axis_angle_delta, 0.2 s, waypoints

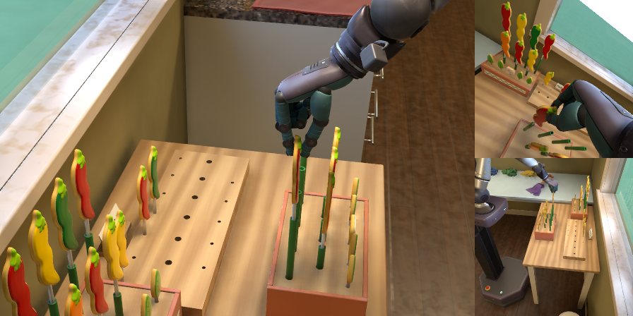R 437 392 343, -1 14 -99, 99 16 1, 0, tips 15 37 125, 16 56 127, 6 44 67, -10 42 60, -22 41 54. Base. Camera 250 1181 863, 28 -78 -56, -94 -34 2

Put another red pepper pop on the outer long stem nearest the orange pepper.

position: -0.5 -0.2 -0.2; rotation: 0.31 -0.95 0.00 1.5; thumb: 0.0 0.7 -0.2; index: 0.1 -0.9 -0.3; middle: 0.0 0.0 0.0; ring: 0.0 0.0 0.0; little: 0.0 0.0 0.0
base: 0.0 0.0 0.0
